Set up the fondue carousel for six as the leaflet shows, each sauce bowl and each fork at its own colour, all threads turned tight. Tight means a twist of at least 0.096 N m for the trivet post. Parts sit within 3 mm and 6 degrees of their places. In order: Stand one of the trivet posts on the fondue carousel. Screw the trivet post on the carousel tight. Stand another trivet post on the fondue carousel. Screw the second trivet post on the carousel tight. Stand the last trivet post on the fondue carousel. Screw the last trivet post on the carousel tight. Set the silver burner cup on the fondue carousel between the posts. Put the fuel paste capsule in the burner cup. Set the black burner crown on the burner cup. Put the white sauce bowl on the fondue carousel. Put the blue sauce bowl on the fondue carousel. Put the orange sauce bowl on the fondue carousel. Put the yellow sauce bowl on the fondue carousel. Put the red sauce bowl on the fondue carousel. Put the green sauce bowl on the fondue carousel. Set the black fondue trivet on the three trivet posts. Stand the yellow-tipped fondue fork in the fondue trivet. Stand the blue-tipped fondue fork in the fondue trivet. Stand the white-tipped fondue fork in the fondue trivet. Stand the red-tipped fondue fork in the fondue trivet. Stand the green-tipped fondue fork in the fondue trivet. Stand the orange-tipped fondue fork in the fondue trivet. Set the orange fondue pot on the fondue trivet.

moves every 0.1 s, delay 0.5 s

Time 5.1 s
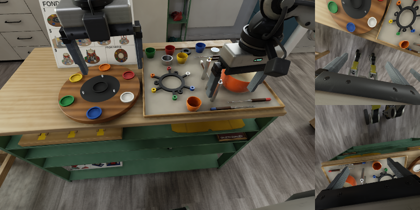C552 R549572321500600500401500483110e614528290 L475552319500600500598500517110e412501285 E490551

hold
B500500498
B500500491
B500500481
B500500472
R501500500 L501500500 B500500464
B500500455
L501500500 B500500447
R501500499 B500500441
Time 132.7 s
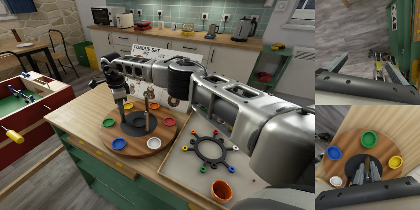C538 R461604376500600500481500598017e517542331 L391557243500600500583500557110e384524174 E466537

R501500498499556500500
R501500498499556500500
R500500498499556500500
R500500498500555500500e503505499
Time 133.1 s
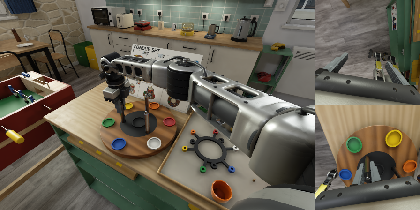C538 R461604376500600500559500581017e517542331 L391557243500600500582500557110e384524174 E466537

R500500498500555500500
R500500498499556500500
R500500498499556501500
R499500498500556501500
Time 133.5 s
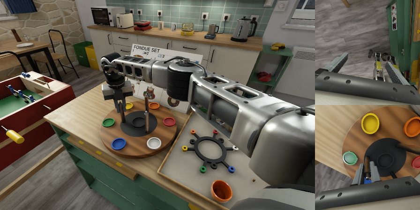C538 R461604376500600500600500500017e517542331 L391557243500600500583500557110e384524174 E466537

R499500498500556500500
R500500499499557500500
R502500499500557501500
R503500499500553500500
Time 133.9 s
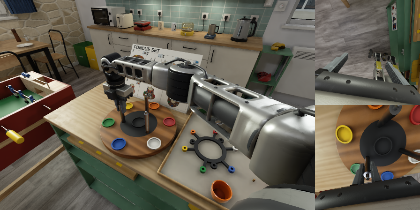C538 R461604376500600500575500434017e517544331 L391557243500600500583500557110e384524174 E466537

R502500498499534500500
R501500499500513500500
hold
hold
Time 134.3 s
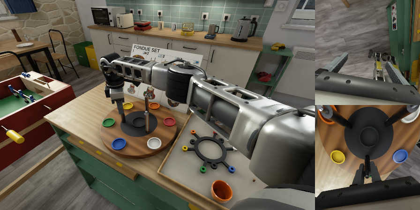C538 R460604376500600500502500400017e517544331 L391558243500600500582500557110e384524174 E466537

R500500500500500500500
hold
hold
hold
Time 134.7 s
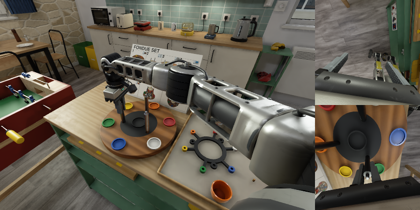C538 R461604376500600500464500407017e517544331 L391557243500600500582500557110e384524174 E466537

R500500500500500500519
hold
hold
hold
hold
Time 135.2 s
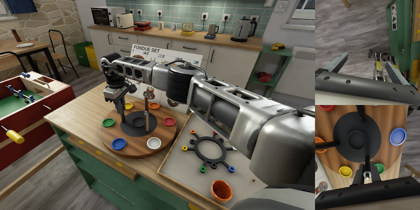C538 R461604376500600500464500407017e517544331 L391557243500600500582500557110e384524174 E466537

hold
R500490499500501500500
R501479499
R502465500
R506458500500500500503
R524465500500498500500
R544479500499496500506
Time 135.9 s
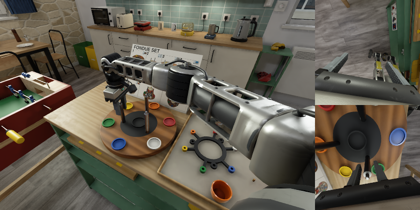C538 R461602376500600500463500407036e517544331 L391557243500600500582500557110e384524174 E466537

R556493501499494500500
R559503500499492500504
R559509500500491500500
R560511500500491500505
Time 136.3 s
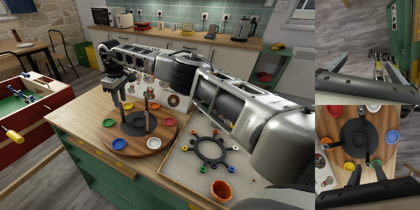C538 R463588376500600501463500407039e524537334 L391558243500600500582500557110e384524174 E466537

R560512500499492500500
R559512501499493499504
R558512501500493499500
R558512500500493500504
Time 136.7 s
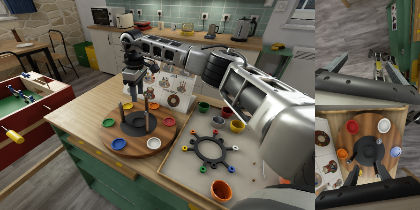C538 R490586376499600501474500403050e550539337 L391557243500600500583500557110e384524174 E466537

R559511500499493500500
R558511501499493500506
R558512501500493500500
R558513500500492500505
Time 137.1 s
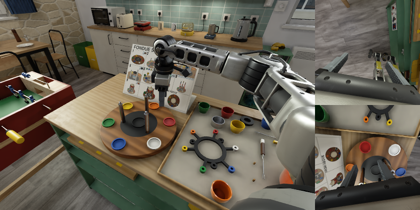C538 R512591376500600500484500401059e572540331 L391557243500600500582500557110e384524174 E466537

R558514500500492499500
R556516501500492499500
R550519501500494500500
R541521500500497500500
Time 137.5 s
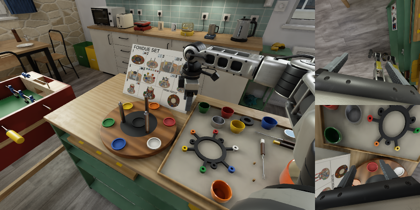C538 R538596377499600500495500400069e589539322 L391557243500600500582500557110e384524174 E466537

R525521500500498500500
R509518500500499500503
R501511500
R500504500
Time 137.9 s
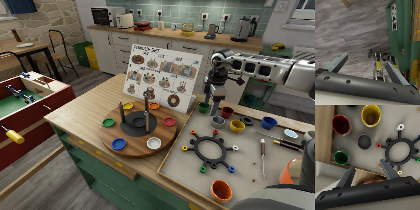C538 R562602377500600500507500400074e599537314 L391557243500600500582500557110e384524174 E466537

hold
hold
hold
hold
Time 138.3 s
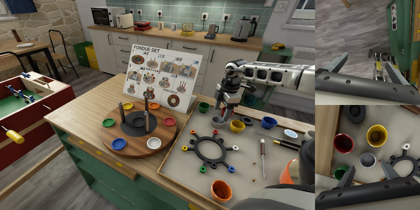C538 R571611377499600500509500400077e600537313 L391557243500600500582500557110e384524174 E466537

hold
R500507500
R500514499
R500517499
R500516500
R500514500
R500510500
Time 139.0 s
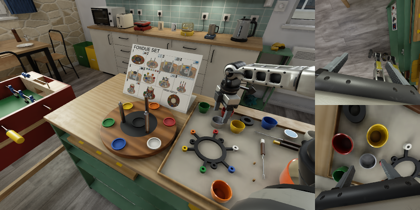C538 R571611377500600500509500400077e599538313 L391557243500600500583500557110e384524174 E466537

R500505499
hold
R500500500
hold
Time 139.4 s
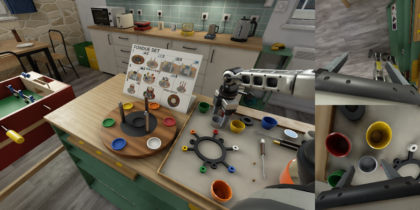C538 R571619377500600500509500400077e598539314 L391557243500600500583500557110e384524174 E466537

R500500500500500500460
R500500500500500500460
R500500500500500500460
R500500500500500500490
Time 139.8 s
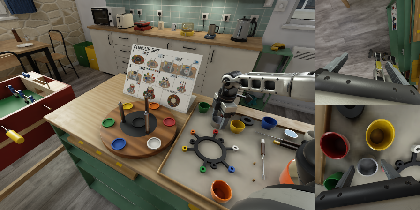C538 R571620376500600500509500400077e598540314 L391557243500600500583500557110e384524174 E466537

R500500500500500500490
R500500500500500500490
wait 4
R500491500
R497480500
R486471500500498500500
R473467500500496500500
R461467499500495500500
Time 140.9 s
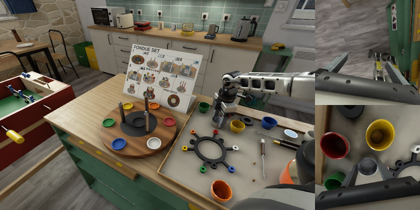C538 R571620376500600500509500400056e598540314 L391557243500600500582500557110e384524174 E466537

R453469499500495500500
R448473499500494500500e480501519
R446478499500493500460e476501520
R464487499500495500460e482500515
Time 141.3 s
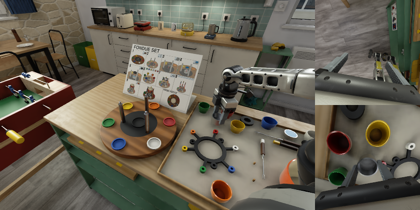C538 R567611376500600500511500401057e598538314 L391557243500600500582500557110e384524174 E466537

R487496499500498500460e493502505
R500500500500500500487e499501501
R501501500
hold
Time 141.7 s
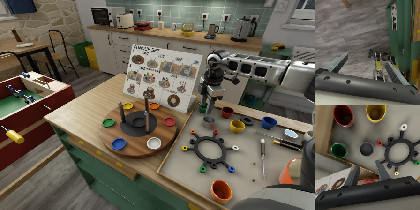C538 R547598376500600500520500402046e591538321 L391557243500600500582500557110e384524174 E466537

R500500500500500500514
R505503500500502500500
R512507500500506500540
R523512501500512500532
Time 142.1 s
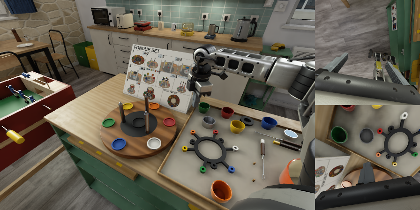C538 R540596376500600500522500403000e589539322 L391557243500600500583500557110e383524174 E466537

R533518502500518500533
R536520501500520500500
R535520501500520500500
R526519501500515500500
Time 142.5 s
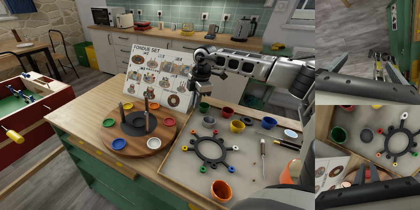C538 R543598376500600500518500402043e590539322 L391557243500600500582500557110e384524174 E466537

R514518501
R504512500
R501505500
hold
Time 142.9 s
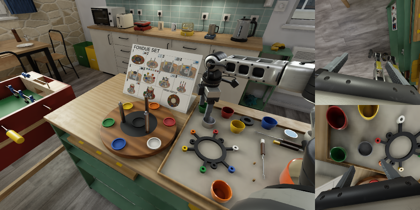C538 R555605376500600500494500400076e596538317 L391557243500600500583500557110e384524174 E466537

hold
hold
hold
hold
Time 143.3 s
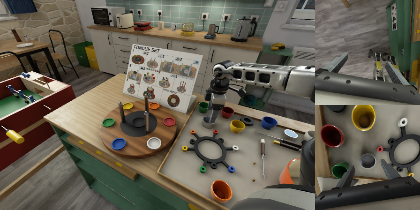C538 R561611376500600500485500401076e596539316 L391557243500600500583500557110e384524174 E466537

R499507500
R499514499
R499518499
R500517500
R500514500
R500510500
R500505500
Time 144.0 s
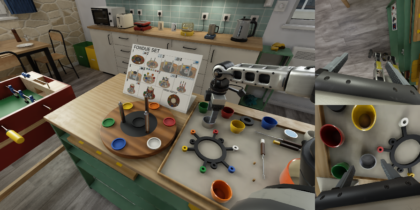C538 R561613377500600500485500401076e596540317 L391557243500600500582500557110e384524174 E466537

hold
hold
R500500500500500500460
R500500500500500500460
